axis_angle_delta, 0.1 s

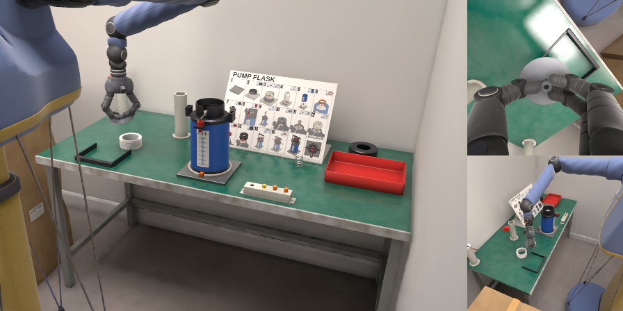R 673 51 165, 0 2 -100, -64 76 1, 10, tips 0 -17 158, 15 14 160, -15 15 160. Base. Camera -838 -968 846, 85 30 -43, 34 -94 2

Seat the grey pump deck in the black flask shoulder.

position: 0.0 -5.0 2.8; rotation: -0.23 0.97 0.00 0.5; gripper: 0.0; thumb: 0.0 0.5 -0.2; index: 0.0 -0.5 -0.2; middle: 0.0 -0.6 -0.3
base: 0.0 0.0 0.0
